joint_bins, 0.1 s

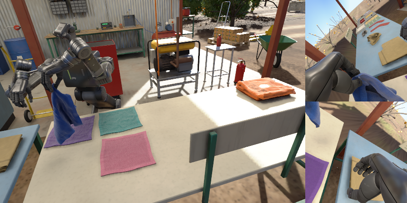R joints 73 24 -38 114 43 -116 47, 499 -114 1042, 3 0 -100, 99 10 3, 44, tips 15 17 124, 21 76 125, 4 76 125, -13 77 122, -27 79 109. L joints 97 15 -10 48 62 -100 -37, 643 186 1201, 16 -26 -95, -51 80 -31, 1, tips 14 -35 125, 21 -50 125, 4 -52 126, -13 -47 122, -28 -49 109. Torso joints 240. Base. Camera 1338 739 1516, -87 -13 -48, -11 99 -6

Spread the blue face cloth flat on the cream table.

128 128 128 128 128 128 128 118 128 128 128 128 128 128 128 128 128 128 128 128 128 128 128 128 128 128 128 128 128 128 0 128 128 128 128 128 128 128 128 128 128 128 128 128 128 128 128 128 128 128
